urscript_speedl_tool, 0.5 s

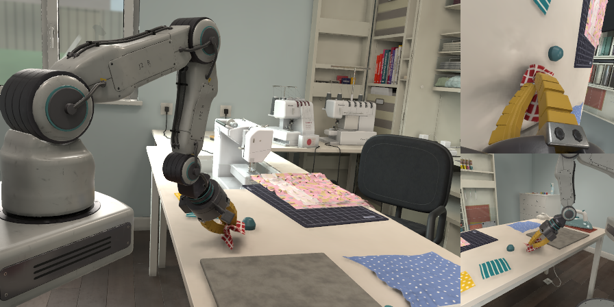R 15 373 1008, 44 71 56, 48 -71 52, 4. Camera 412, 1 18 98, 100 -6 0

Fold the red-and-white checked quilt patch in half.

speedl(in_tool([0.053, -0.057, -0.012, 0.00, 0.08, 0.03]), a=5)
rq_move(242)
